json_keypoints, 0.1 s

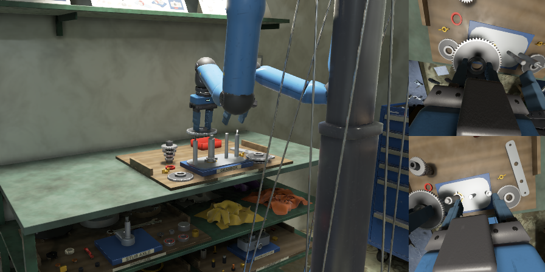R 448 -49 197, 42 0 -91, -1 -100 -1, 70. L 447 103 187, 10 0 -100, 0 -100 0, 42. Base. Camera -764 936 483, 80 -56 -22, -57 -82 1
{"right": {"points": [397.8, -49.0, 306.3, 448.0, -3.6, 197.4, 447.3, -93.6, 196.8]}, "left": {"points": [434.7, 103.7, 306.1, 446.8, 72.6, 186.7, 446.5, 134.3, 186.6]}, "base": [0.0, 0.0, 0.000]}

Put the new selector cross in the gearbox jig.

{"right": {"points": [401.6, -94.4, 297.8, 437.9, -57.2, 183.2, 437.3, -133.2, 183.5]}, "left": {"points": [444.9, 63.3, 303.7, 457.2, 36.4, 184.6, 457.1, 88.1, 184.1]}, "base": [0.1, 0.1, 0.000]}
